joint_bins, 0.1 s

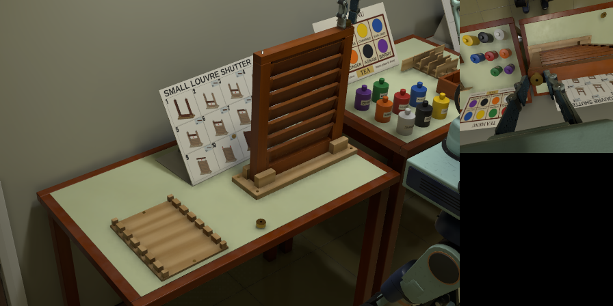R joints 5 21 -3 79 1 79 -14, 541 -66 455, 1 0 -100, -10 99 0, 37. Torso joints 387. Base. Camera -685 1302 1169, 66 -51 -55, -61 -80 1

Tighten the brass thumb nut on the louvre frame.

132 129 135 127 124 129 88 69 128 128 128 128
